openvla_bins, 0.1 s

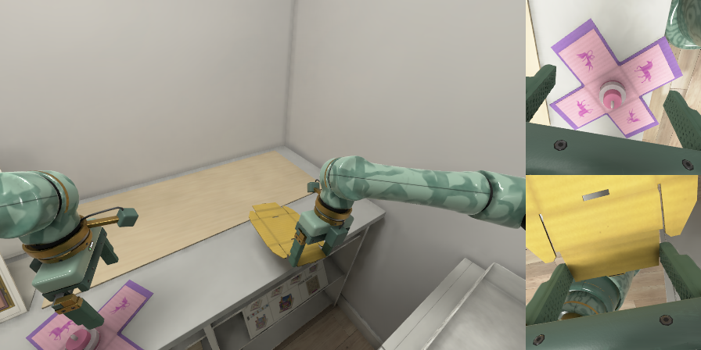R 111 185 466, -20 86 47, 88 -6 47, 89. L -296 206 372, 0 83 56, 36 52 -77, 110. Base. Camera 530, 0 -83 -56

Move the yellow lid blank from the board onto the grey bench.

114 138 127 128 128 128 183 137 125 134 133 133 120 176 128 128 128
